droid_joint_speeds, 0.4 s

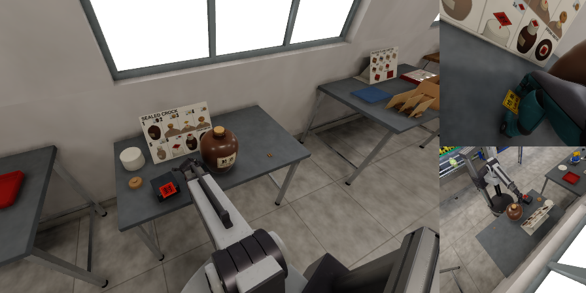R joints 17 68 61 -29 -41 50, 606 -214 -3, -2 1 -100, 65 -76 -2, 24, tips 16 18 106, 16 79 104, 6 37 87, -9 31 78, -18 32 70. Torso joints 623. Base. Head -42 45. Camera 11 118 886, 53 -47 -70, -67 -74 0

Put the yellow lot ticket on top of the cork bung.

[0.00, 0.00, 0.001, 0.00, 0.00, 0.01, 0.89, 0.002, 0.020, -0.005, 0.002, -0.026, 0.001, 0.000, 0.000, 0.000, 0.000, 0.000, 0.000, 0.000, 0.000, 0.000, -0.001, 0.000, 0.000, 0.000, 0.00, 0.00]
